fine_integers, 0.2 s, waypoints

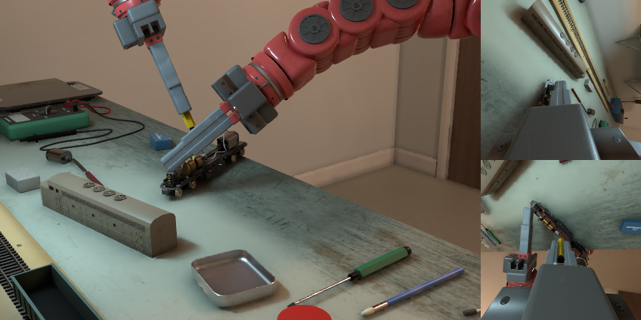R 595 -259 948, -20 37 -91, -40 -88 -27, 10. L 654 -185 899, 79 -22 -57, 43 -45 78, 0. Camera 991 447 1140, -54 -78 -32, -82 58 -3
59452,-25924,94757,-27341,5308,3834,987,65405,-18520,89916,20551,10916,8812,0

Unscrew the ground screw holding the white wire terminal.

59453,-25832,94613,-27487,4268,3682,54,65375,-18539,89780,20586,10931,8773,0
